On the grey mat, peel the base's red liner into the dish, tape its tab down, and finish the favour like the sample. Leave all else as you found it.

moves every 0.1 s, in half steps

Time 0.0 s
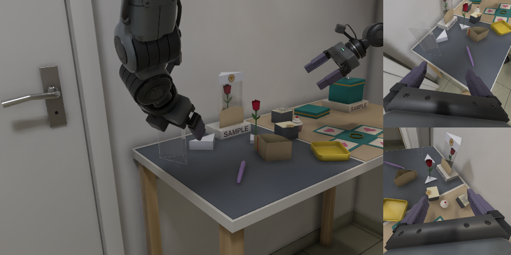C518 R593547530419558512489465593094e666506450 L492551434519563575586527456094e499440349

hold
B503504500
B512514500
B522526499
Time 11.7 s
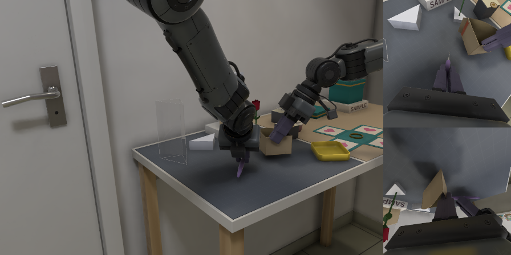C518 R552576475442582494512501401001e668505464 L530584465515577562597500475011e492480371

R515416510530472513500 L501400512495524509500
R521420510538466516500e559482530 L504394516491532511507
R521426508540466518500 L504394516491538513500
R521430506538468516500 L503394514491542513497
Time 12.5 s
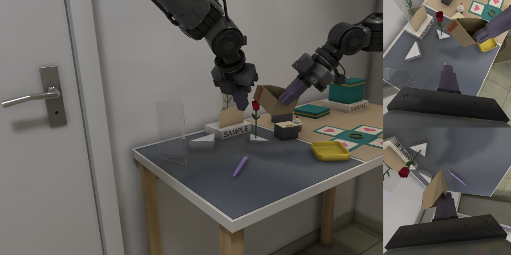C518 R558552478431573503539540417001e685499473 L531552468525584548581508443000e478463374

hold
R500500500 L495526494502494498525
L490554485503488494500
L490576479507480489500
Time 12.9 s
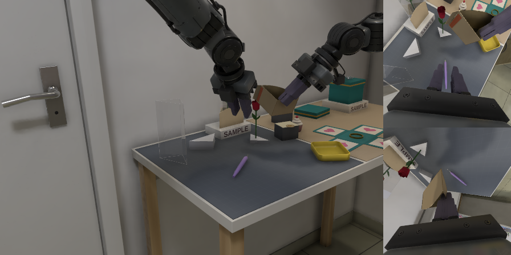C518 R557552478431573503539540417001e685499473 L530557467525583550584507446027e480465372

L486584481509474487500
L488588485508476485500
L493586495507480487500
L501570512505488493500
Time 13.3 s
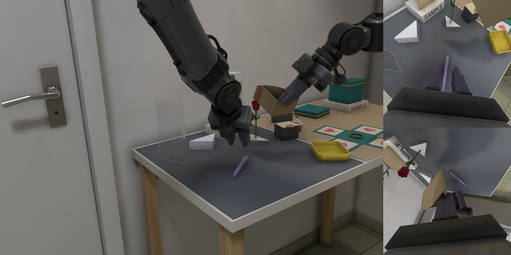C518 R557552478431573503539540417001e685499473 L527576464524577559592500462027e486474370

L508550523
L506528517
hold
hold
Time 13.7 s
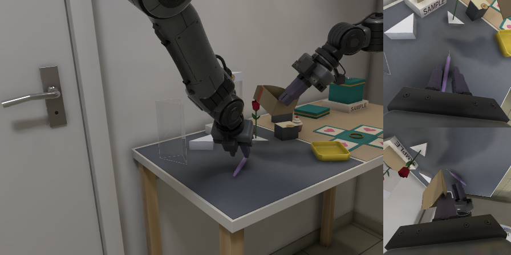C518 R558552478431573503539540417001e685499473 L529583468524576560593500463027e490479374

hold
L505510508500502500500
L509520513
L512524517500502500500
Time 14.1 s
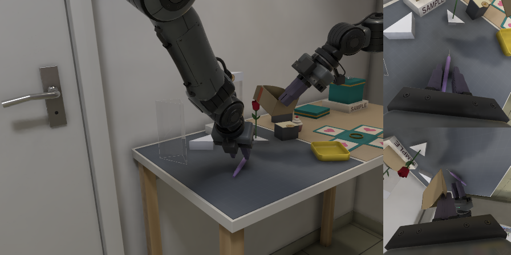C518 R557552478431573503539540417001e685499473 L529585469524576560593500462027e491480376

L510526517
L508522517
L506516515
L503510508
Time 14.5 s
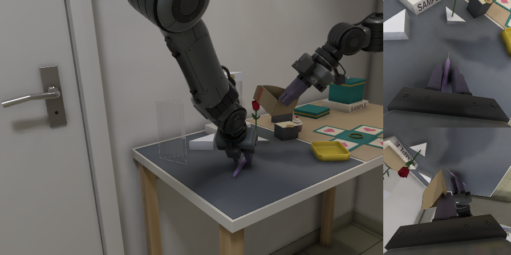C518 R558552478431573503539540417001e685499473 L531590473524576560592500462027e494484380

hold
hold
L500500500500500500497
hold
hold
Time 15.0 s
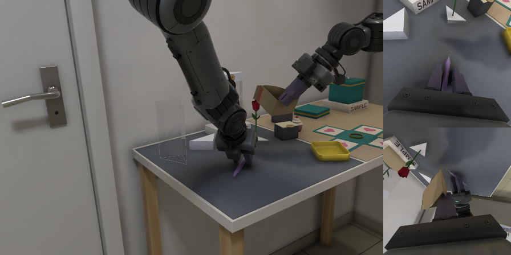C518 R558552478431573503539540417001e685499473 L531591473524576560592500462027e494485380

hold
hold
L500500500500500500497
hold
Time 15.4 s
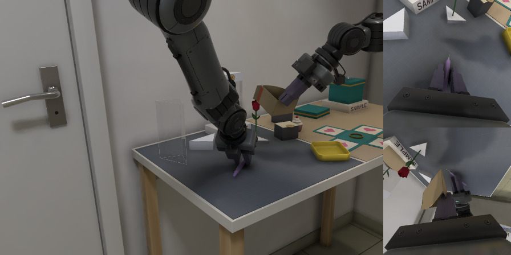C518 R558552478431573503539540417001e685499473 L531591473524576560592500462021e494485380

L500500500500500500497
hold
L500500500500500500497
hold
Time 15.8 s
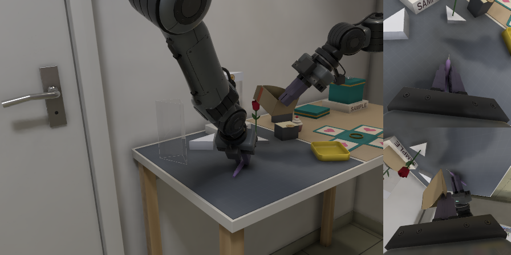C518 R558552478431573503539540417001e685499473 L531591473524576560592500462015e494485380

L500500500500500500497
hold
L500498500500500500497
hold
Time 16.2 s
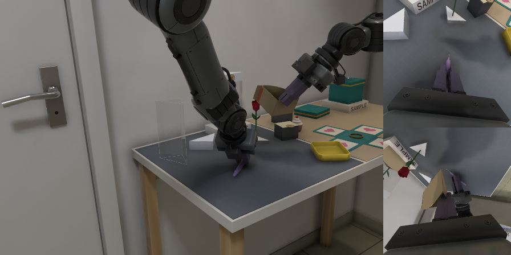C518 R558552478431573503539540417001e685499473 L531590473524576560592500462011e494484380

L500500500
hold
hold
R500476500 L500470500
R502456502502498502500 L500436500498504502500
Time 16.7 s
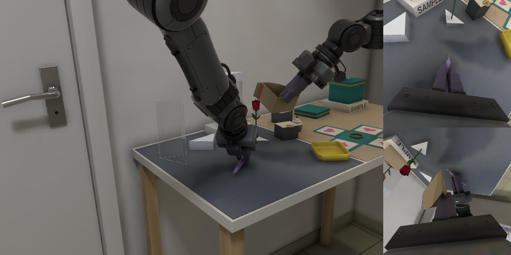C518 R558549478431572503539541417001e685499474 L532586473525577559592500462011e493483379

R509462505513490505500 L498412500497512506500
R515482507519486506500 L500402500495518509500
R513494505515490505500 L502396500493524511500
L500394498493530513500
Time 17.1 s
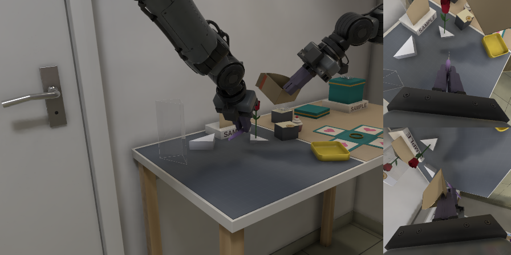C518 R560545479429570505543550425001e689496476 L532564472527581552585505448011e484472376

L498392498493532513500
L500394498491532511500
L502394500493532511500
L504398502493530509500
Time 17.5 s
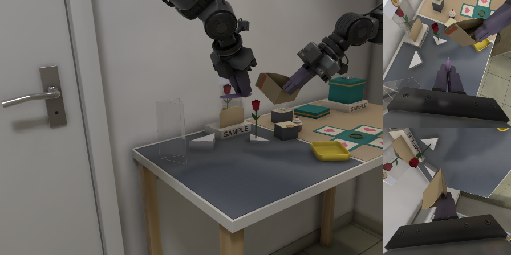C518 R560545479428570505543550425001e689496476 L532541472531586542570510429011e476461379

L509410505495524507500
L516426514496516504500
L525462524496508500500
L527496527498504500500
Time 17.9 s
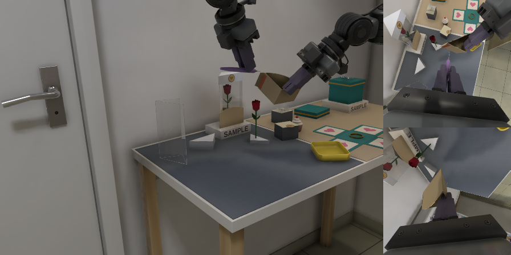C518 R560545479428570505543550425001e689496476 L535528476532587536562509422011e473457387

L518506518
L507504507
hold
L500500500
hold
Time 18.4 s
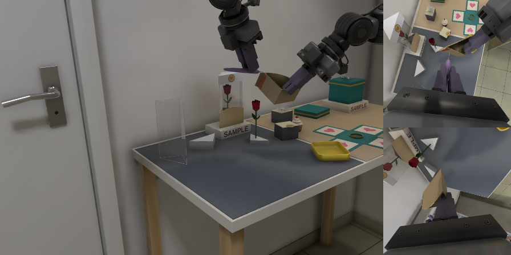C518 R560545479428570505543550425001e689496476 L537529477532588536562510422011e474459390

L504504504
L509508509
L511506511
L509502507
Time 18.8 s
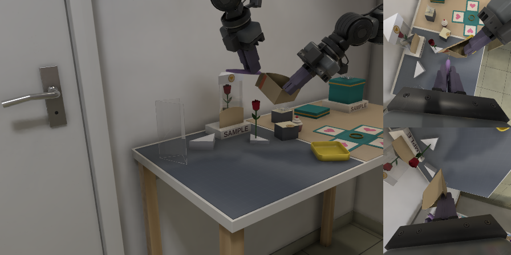C518 R560545479428570505543550425001e689496476 L539530479532588536562510422011e475461392

L504500504
hold
L500502500
L498504502
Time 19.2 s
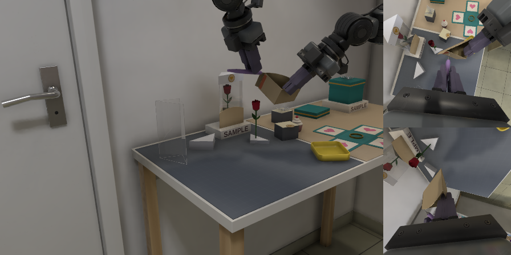C518 R560545479428570505543550425001e689496476 L539530479532588536562510422011e475461393

L498504502
L498502502
L498504502
hold
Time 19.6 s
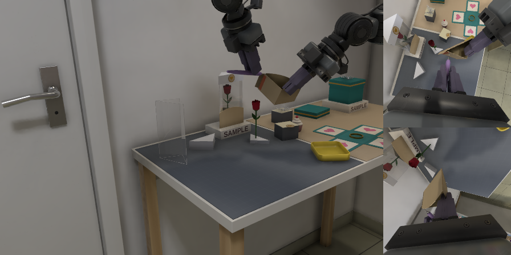C518 R560545479429570505543550425001e689496476 L539531479532587536562510422011e475461393

L498498496
R500500500500500502497 L495492490
L490486485
R500500500 L490484483
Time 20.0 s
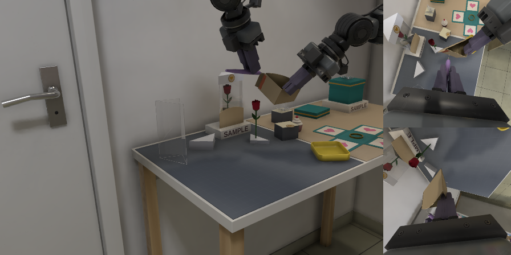C518 R560545479428569505543550425001e689496476 L538530478532588536562510422011e474460391

hold
hold
L502500500
hold
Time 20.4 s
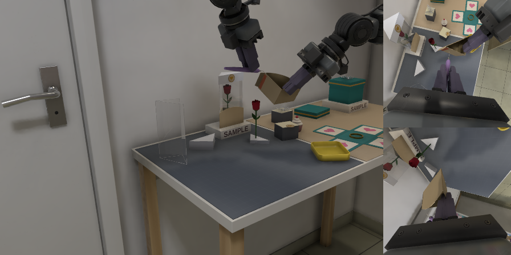C518 R560545479428569505543550425000e689496476 L537528476532587536562510422011e474459390

hold
hold
L502506504
L503510510
L505510512
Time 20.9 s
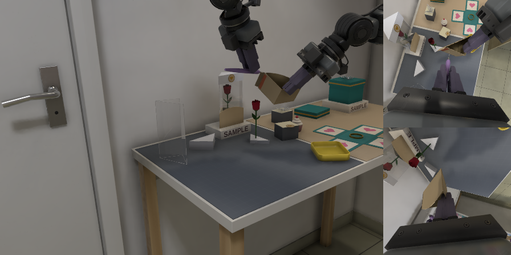C518 R560545479428569505543550425000e689496476 L537530477532588536562510422011e474460391

L507508509
L507506507
L507502505
hold
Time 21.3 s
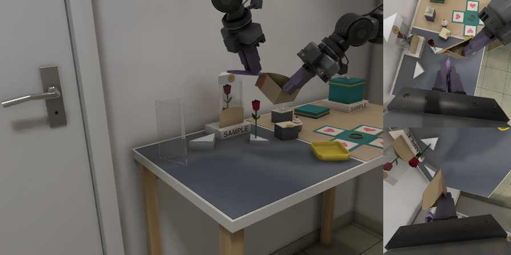C518 R560545479428569505543550425000e689496476 L539531479532588536562510422011e475461393

L500500502
L498502502
hold
L500504500
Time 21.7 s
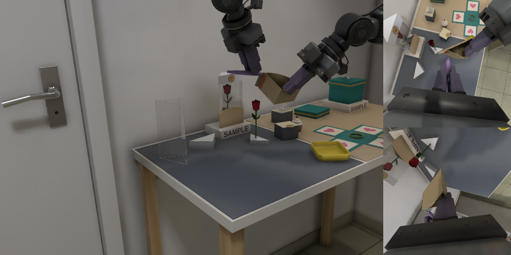C518 R560545479428569505543550425000e689496476 L539531479532588536562510422011e475461393

L498504500
L498504502
hold
L498498496
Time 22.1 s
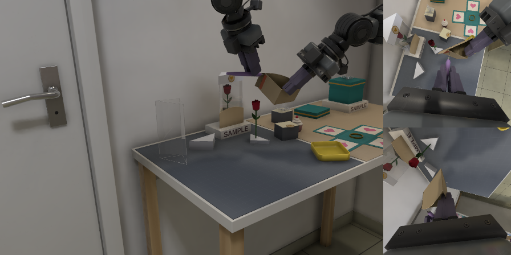C518 R560545479428569505543550425000e689496476 L539532480532587536562510422011e475462393

L495492490
L492488485
L490486485
L493490489
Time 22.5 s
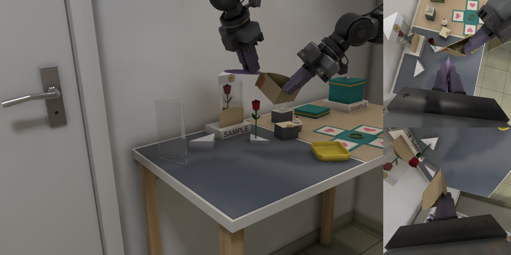C518 R560545479428569505543550425000e689496476 L537529477532588536562510422011e474459390

hold
hold
hold
L486514485500496498500
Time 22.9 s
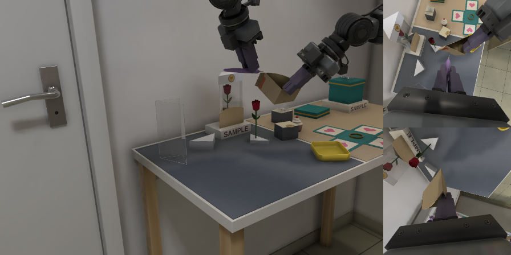C518 R560545479428569505543550425000e689496476 L537529476532588536562510422011e474459389

L473532473502492498500
L477564470502482498500
L488592479503470494500
L494604485507462491500
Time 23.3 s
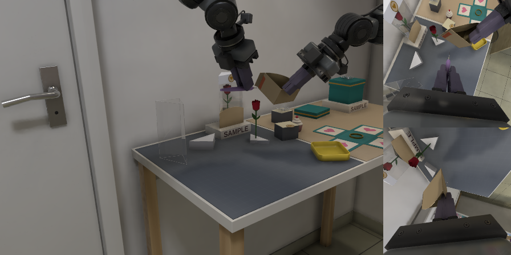C518 R560545479428569505543550425000e689496476 L533542471530586542572508431011e476461379

L492606483507458491500
L492606483509458489500e533540468
L492606485511458489500e536544476
L494604485511460489500
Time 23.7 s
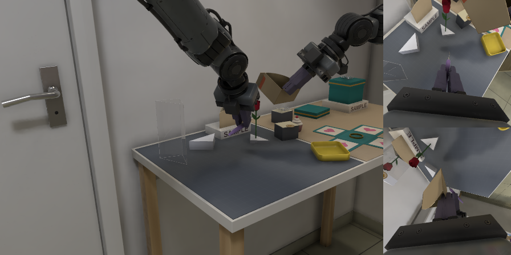C518 R560545479428569505543550425000e689496476 L531565468521581555590505457011e483470372

L496600484509466489500
L497590486507476491500
L497576492505484493500
L498556496
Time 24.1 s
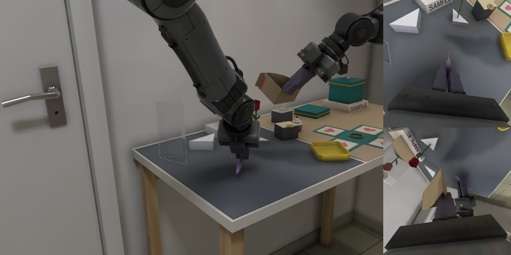C518 R560545479428569505543550425000e689496476 L530585465516577562597500475011e492480372

L500538500500498500515
L500520500
hold
hold
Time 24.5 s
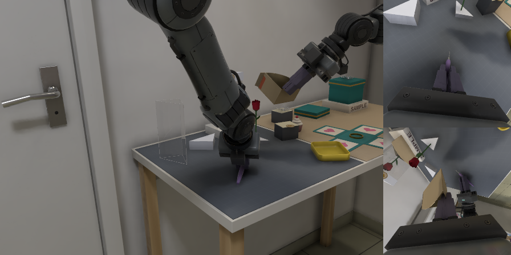C518 R560545479428569505543550425000e689496476 L530590465515577562597500476011e494483373

hold
hold
hold
hold
R508488503478496502500 L499470494500498498500
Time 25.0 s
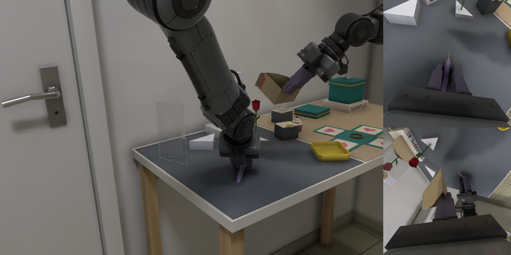C518 R560545478428569503543549424000e689496476 L530590464515577562597500476026e494483373

R517476506454492505500 L499440490501498494500
R521472512444492502500 L504420504500494478500
R521474506442490500500 L516408520500488458500
R523474508443490496500 L521410532496486444500
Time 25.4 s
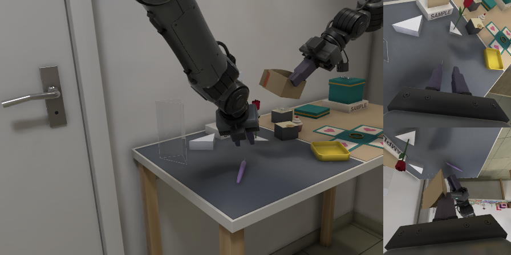C518 R564539480427562472548516414000e690493487 L532571466528572563596478483026e488475368

R523472508449490495500 L524422534494486440500
R517480508469494495500 L522430534490486441500
L523432532488488441500
L521432530486492441500
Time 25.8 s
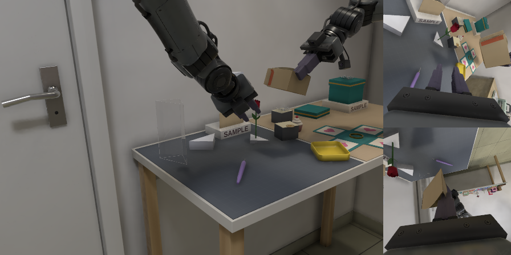C518 R567536481430558458551499414000e688491494 L537556473551560562578438495026e484471370

L521432530482494442500
L521430532478494444500
L524426534478496444500
L528424537476498448500
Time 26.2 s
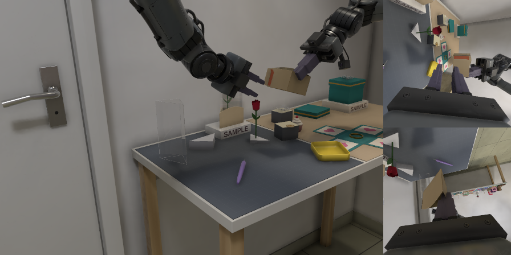C518 R567536481430558458551499414000e688491494 L542540480571543556545411511026e483471375

L531428543477500454500
L537456542487500471500
R500500500498500500500 L540488534495500486500
L528502519
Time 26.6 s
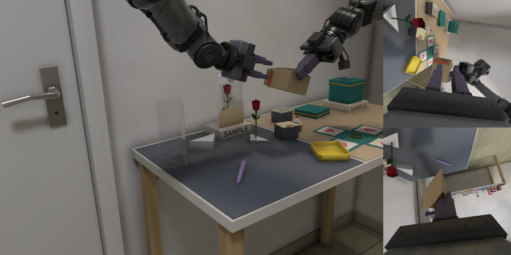C518 R567536481430557457551498414000e688491494 L550532488579534552528406519026e485475383

hold
hold
hold
L507506505500502500500
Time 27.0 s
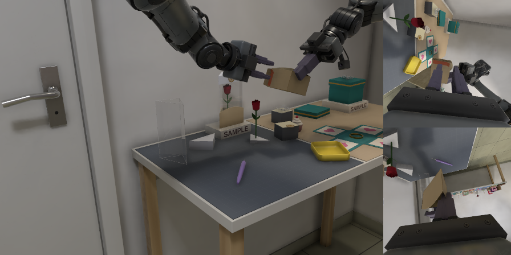C518 R567536481430557457551498414000e688491494 L550533489578534552528406519026e485476384

L513508511
L513508513
L511506509
L509504505
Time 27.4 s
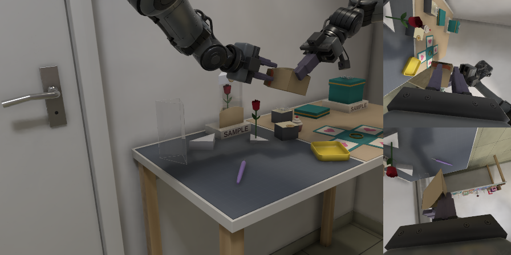C518 R567536481430557457551498414000e688491494 L553534491579534551528406519026e486478387

L507504505
L504502504
hold
L500500500500500500496
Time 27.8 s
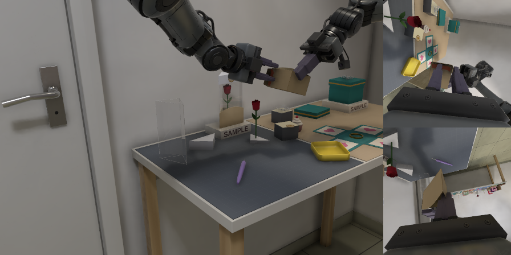C518 R567536481430557457551498414000e688491494 L554534491579534551528406519026e487478387

hold
hold
L500500500500500500496
hold
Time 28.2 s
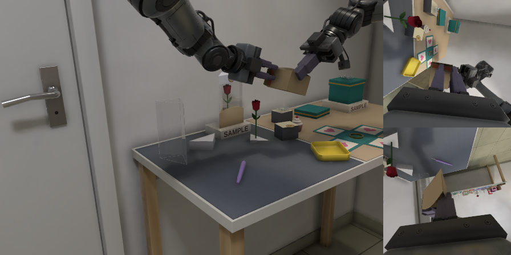C518 R567536481430557457551498414000e688491494 L554535491579534551528406519018e487478387

L500500500500500500496
hold
L500500500500500500496
hold
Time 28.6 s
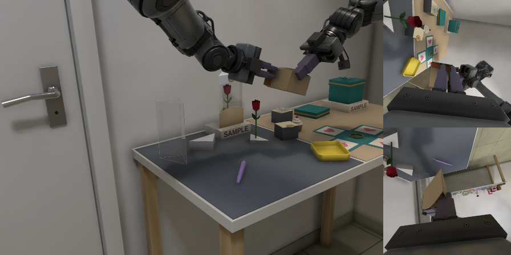C518 R567536481430557457551498414000e688491494 L554535491579534551528406519010e487478387

L500500500500500500497
hold
L500500500500500500497
hold
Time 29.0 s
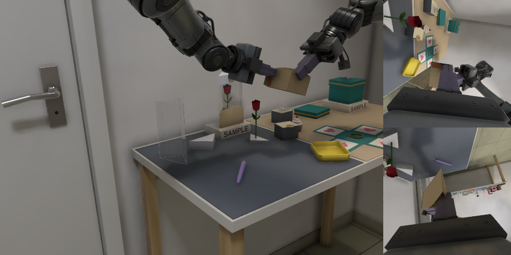C518 R567536481430557457551498414000e688491494 L554535491579534551528406519000e487478387

hold
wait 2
L496502496
L491504493
L489504493
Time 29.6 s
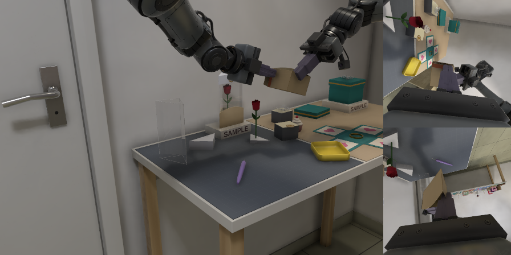C518 R567536481430557457551498414000e688491494 L553535491579534551528406519000e487478387

L489504493
L485506492
L483508488
L483508488
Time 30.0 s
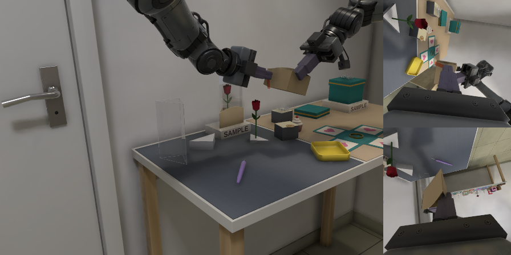C518 R567536481430557457551498414000e688491494 L550536489579534551528406519000e486477385

L483508488
L481506488
L478504484
L474500483
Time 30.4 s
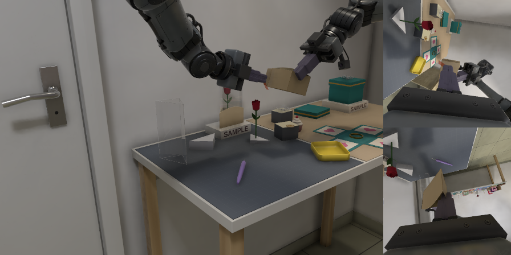C518 R567536481430557457551498414000e688491494 L546537486579534551528406519000e485475383

L474498483
L485498490
L496500496
hold
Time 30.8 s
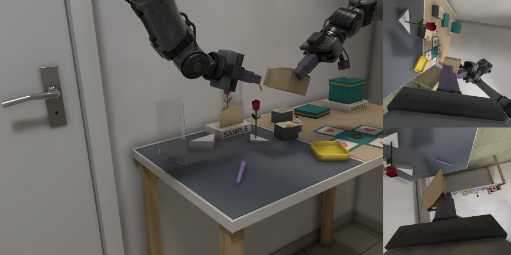C518 R567536481430557457551498414000e688491494 L542537483579534551528406519000e484474381

hold
R500482500 L523516488492496505500
R500466500 L548534475485490508500
R502466500 L567546463479484508500
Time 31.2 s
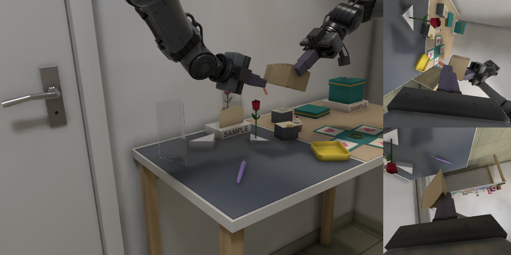C518 R567532481430557457551498414000e688490495 L547541481576539552530408525000e485475379

R502472500 L572552458473478513500
R500484500 L574556456467472515500
L576558456465466516500
L576560456466462518500
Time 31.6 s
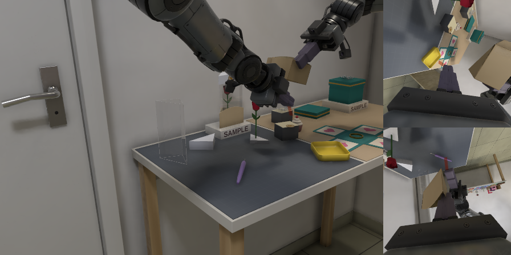C518 R567528481430557457551498414000e688489496 L563553472560559554531420551000e492480372

L574560454466460520500
L574558456468458519500
L572556460470456519500e589554485
L574556480472454521500e607562507
